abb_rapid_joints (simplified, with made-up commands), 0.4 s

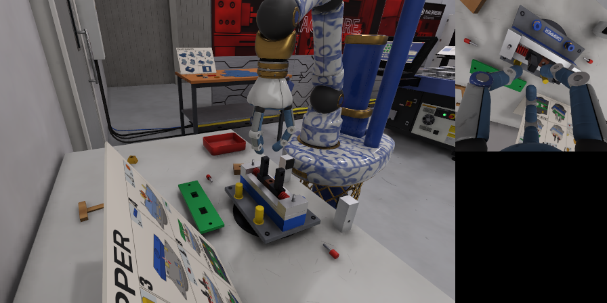R joints -3 19 12 92 -4 69 -56, 507 98 174, 0 0 -100, 31 95 0, 31, tips 0 -23 147, 21 12 147, -20 12 147. Torso joints 487. Base. Camera 899 411 394, -60 -67 -44, -75 66 2
MoveAbsJ [-2.8,18.9,12.3,92.0,-4.4,69.5,-56.1], v10, fine, tool0;
g_MoveTo 30.6;
Set_thumb [0.0,-23.0,146.8];
Set_index [20.5,11.6,146.7];
Set_middle [-20.2,11.7,146.7];
Set_torso [487.1];
Set_base [0.0,0.0,0.0];

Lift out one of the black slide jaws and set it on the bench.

MoveAbsJ [-2.6,19.0,12.5,93.3,-4.3,68.2,-57.3], v30, fine, tool0;
Set_thumb [0.0,-23.2,146.9];
Set_index [20.5,11.5,146.7];
Set_middle [-20.8,11.6,146.6];
Set_base [0.1,0.0,0.0];
